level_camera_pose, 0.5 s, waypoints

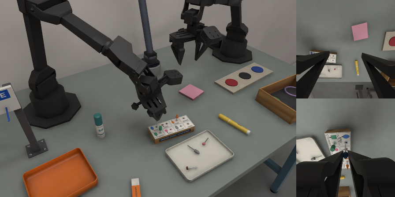R 28 520 557, 28 95 10, -39 2 92, 9. L 138 396 711, 0 100 -2, 88 1 47, 66. Camera 596, 0 62 78, 100 1 0
R507630389528595510461502592009 L535599428500600498588501547066

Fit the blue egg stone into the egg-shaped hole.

R507631389528595511461501592000
